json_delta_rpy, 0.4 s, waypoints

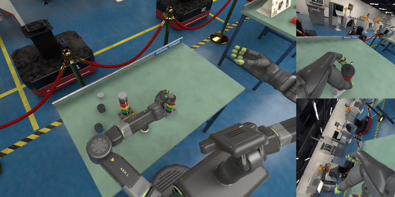R 293 -268 563, 80 59 7, 59 -76 -27, 96, tips 15 -12 123, 21 106 124, 4 106 125, -13 107 122, -28 104 102. L 461 -147 159, -13 -74 -66, -99 15 2, 62, tips 15 -8 124, 24 -85 126, 6 -84 125, -10 -40 65, -22 -40 57. Base. Camera 78 272 970, 47 -31 -83, -54 -84 1

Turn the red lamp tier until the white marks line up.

{"right": {"position": {"x": 0.1, "y": -0.5, "z": -0.1}}, "left": {"position": {"x": 2.2, "y": -1.3, "z": 0.7}, "rotation": {"roll": 0.2, "pitch": 0.0, "yaw": -16.2}, "grip": 0.65, "thumb": {"thumb_x": 0.1, "thumb_y": 0.2, "thumb_z": 0.0}, "index": {"index_x": -0.1, "index_y": 0.0, "index_z": 0.1}, "middle": {"middle_x": 0.0, "middle_y": -0.2, "middle_z": 0.0}, "ring": {"ring_x": 0.0, "ring_y": 0.0, "ring_z": 1.5}, "little": {"little_x": 0.2, "little_y": 0.0, "little_z": 2.5}}, "base": {"forward": 0.1, "left": 0.1, "turn_left": 0.0}}
